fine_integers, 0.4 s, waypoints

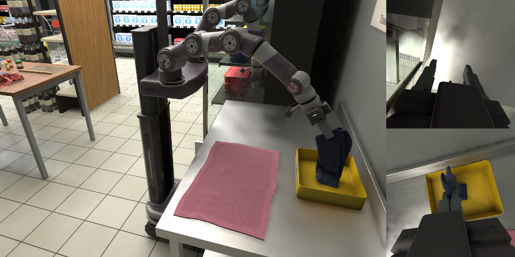R 722 -342 1052, 60 -4 -80, -5 -100 0, 7. L 398 276 962, 1 0 -100, 15 -99 0, 59. Base. Camera 521 -1278 1533, -28 83 -48, 95 31 -2
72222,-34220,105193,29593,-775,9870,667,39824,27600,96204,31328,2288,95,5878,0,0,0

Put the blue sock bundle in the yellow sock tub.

72220,-29068,99923,29613,-750,9876,533,39824,27598,96203,31313,2286,94,5878,-1,0,0
